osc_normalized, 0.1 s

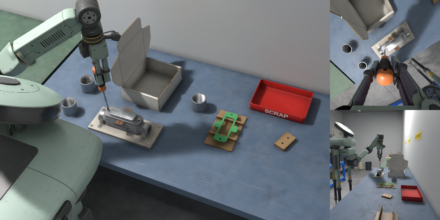R 573 63 242, -1 0 -100, -59 -81 0, 31. Base. Camera -346 -634 1249, 61 31 -72, 41 -91 -5

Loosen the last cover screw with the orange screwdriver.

[0.003, 0.005, 0.000, -0.002, -0.001, -0.342, 1.00, 0.000, 0.000, 0.000]
